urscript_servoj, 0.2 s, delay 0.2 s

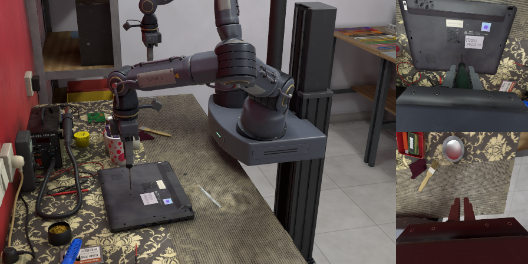R joints 0 3 -23 111 -20 60 -13, 341 -377 233, 0 0 -100, 0 -100 0, 8. L joints 42 49 59 93 -64 75 -142, 498 262 143, 0 0 -100, -5 100 0, 26. Torso joints 498. Base. Camera 588 1452 747, -22 -89 -41, -97 23 1
servoj([-0.0042, 0.0512, -0.3975, 1.9452, -0.3495, 1.0389, -0.2340]) # right
rq_move(237) # right
servoj([0.7308, 0.8610, 1.0274, 1.6307, -1.1160, 1.3146, -2.4715]) # left
rq_move(194) # left
set_torso([0.498])
set_base([0.000, 0.000, 0.0000])

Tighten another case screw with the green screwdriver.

servoj([-0.0036, 0.0528, -0.3980, 1.9463, -0.3492, 1.0361, -0.2344]) # right
rq_move(235) # right
servoj([0.6893, 0.7768, 0.9296, 1.6588, -1.0239, 1.2450, -1.6219]) # left
rq_move(255) # left
